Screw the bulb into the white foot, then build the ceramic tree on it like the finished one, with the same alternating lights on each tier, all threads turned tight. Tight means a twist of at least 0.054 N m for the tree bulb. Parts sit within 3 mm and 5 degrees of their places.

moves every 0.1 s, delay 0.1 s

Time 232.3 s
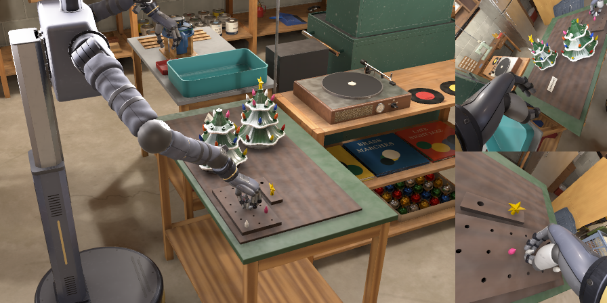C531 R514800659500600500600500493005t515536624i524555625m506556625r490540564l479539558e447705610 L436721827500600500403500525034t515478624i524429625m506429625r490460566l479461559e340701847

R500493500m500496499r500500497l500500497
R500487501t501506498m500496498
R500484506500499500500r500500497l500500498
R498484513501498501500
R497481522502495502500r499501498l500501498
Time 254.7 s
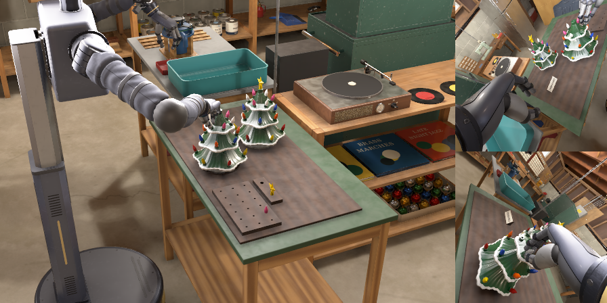C531 R481757725521594528514468594003t515537624i524554625m506556625r490542557l478541552e459691614 L436721827500600500403500525034t515478624i524429625m506429625r490460566l479461559e340701847

R501504501499500500500
R501503501
R500502501
hold
hold
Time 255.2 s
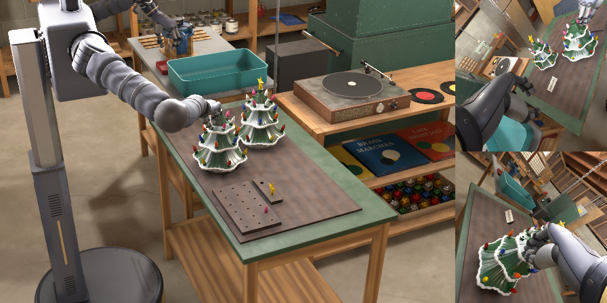C531 R482758725522594527514469594003t515537624i524554625m506556625r490542557l478541552e459692615 L436721827501600500403500525034t515478624i524429625m506429625r490460566l479461559e340701847

R501501500t500505499i499497499m500497499r500501499
R500500500t500502500i500499500m500499500r500501500
Rt500499500i500501500m500501500r500499500
R500500499t500498500i500502500m500502500r500499500 L500500500
Rt500497500i500504500m500503500
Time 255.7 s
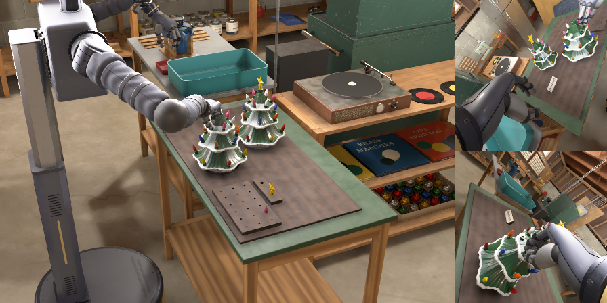C531 R482758725521594527514469594005t515535625i524555626m506557625r490542557l478541552e459692615 L436721827500600500403500525034t515478624i524429625m506429625r490460566l479461559e340701847

R500499500t500496500i500504500m500504500
R499498500i500508500m500506500r500499504l500499502
R499495499t500497500i500506500m500504500l500498506
R498490497
R497485495r500500505l500500503
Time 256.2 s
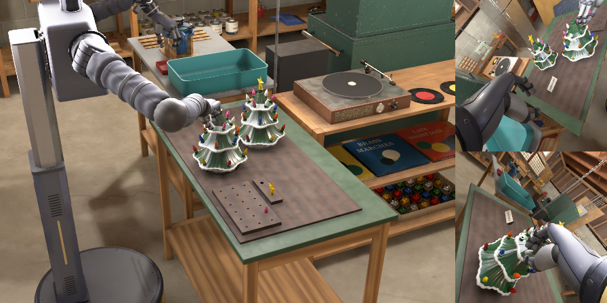C531 R481756725521594527514469594017t515531624i524563626m506563625r491540560l478539555e459691614 L436721827500600500403500525034t515478624i524429625m506429625r490460566l479461559e340701847

R499484489500502500500l501500502
R502486483499505501500r500500504
R509494477498510502500l500500502
R515503473498514502500l500500501
R518510470498516503500l500500501
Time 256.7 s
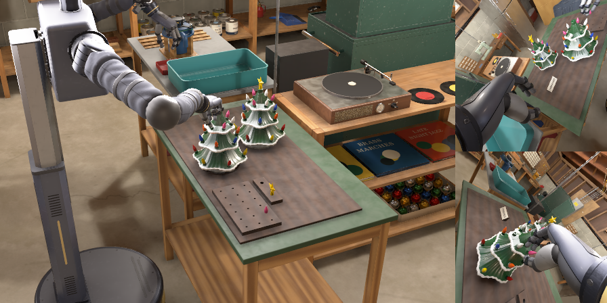C531 R483751716523595523525471592018t515530624i524564626m506563625r491540566l479539559e455686608 L436721827500600500403500525034t515478624i524429625m506429625r490460566l479461559e340701847

R520513470497518503500
R520515471497519503500
R520516472498518504500
R521517472498518504500
R521517472498519504500
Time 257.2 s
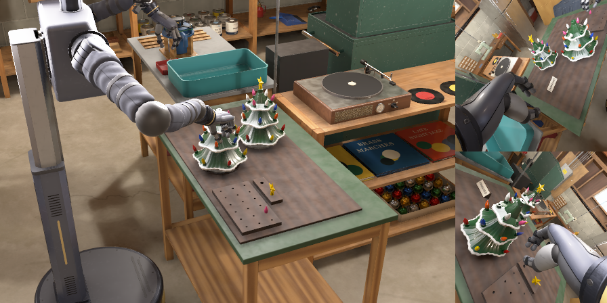C531 R495759698522597510559479578018t515530624i524564626m506563625r491540566l479539559e447688603 L436721827500600500403500525034t515478624i524429625m506429625r490460566l479461559e340701847

R520518473498519504500e500501500
R520518473498518504500
R521518474499518504500
R521519473499518504500
R520520473499518504500
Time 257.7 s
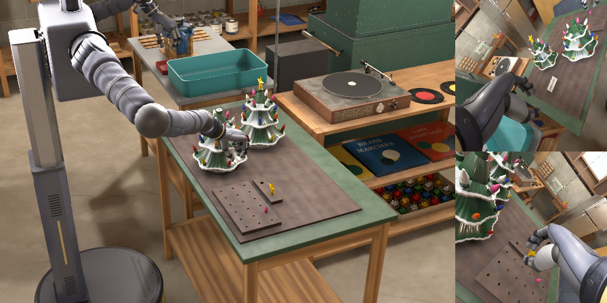C531 R505769684516599502582485556018t515530624i524564626m506563625r491540566l479539559e447689603 L436721827500600500403500525034t515478624i524429625m506429625r490460566l479461559e340701847

R520520474500518504500
R521520474500518504500
R521520473500519504500
R520520474501519504500
R520520474501518504500
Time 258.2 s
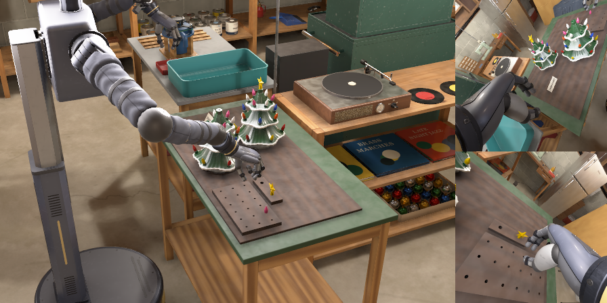C531 R517780669508600498597493524018t515530624i524564626m506563625r491540566l479539559e449694605 L436721827500600500403500525034t515478624i524429625m506429625r490460566l479461559e340701847

R520521474501518504500
R520521475501517504500
R519520477501514503500e508508511
R516519480501511501500e507507510
R510518487501506500500
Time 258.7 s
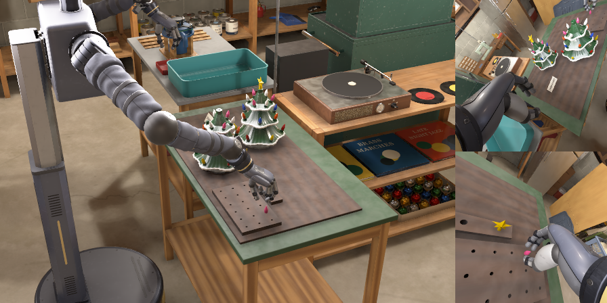C531 R527791656500600500600500494018t515530624i524564626m506563625r491540566l479539559e452699611 L436721827500600500403500525034t515478624i524429625m506429625r490460566l479461559e340701847

R504519494500502501500
R501516497
R500513500
R500508500500500499500
hold
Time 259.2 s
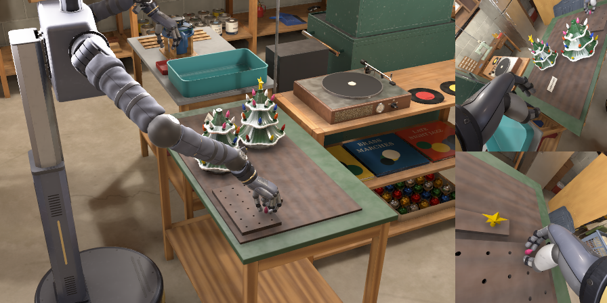C531 R529800653500600500600500490018t515530624i524564626m506563625r491540566l479539559e454703615 L436721827500600500403500525034t515478624i524429625m506429625r490460566l479461559e340701847

hold
Rt500505500i500495500m500496500
Ri500494500m500495500
Rt500506500i500494500m500495500
Rt500506500i500494500m500495500
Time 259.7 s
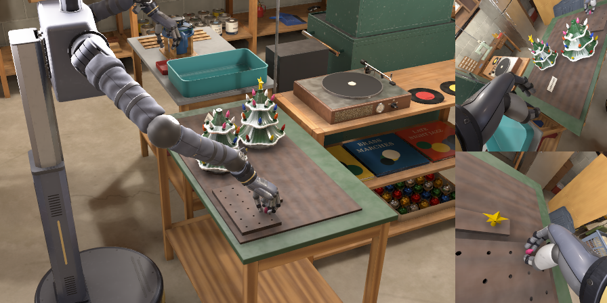C531 R529800653500600500600500490011t515533625i524559626m506560625r491540566l479539559e453704615 L436721827500600500403500525034t515478624i524429625m506429625r490460566l479461559e340701847

Rt500506500i500494500m500495500
Rt500506500i499493500m500495500
Rt500505498i499498499m500499499
Rt501509497i498497498m500497498r499500498l500500498
Rt501510496m500497497r500500497l501500497
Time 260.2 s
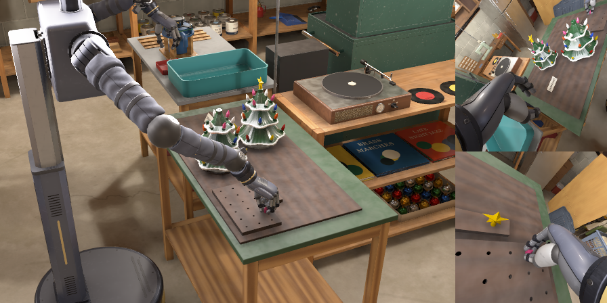C531 R529800653500600500600500490004t515536625i524554626m506557626r491540566l479539559e453704615 L436721827500600500403500525034t515478624i524429625m506429625r490460566l479461559e340701847

Ri499496498
R500499500t501508497r500500497l501501497
R500493500r500500497
R500484500
R499474502499499500500r500500497l500500498
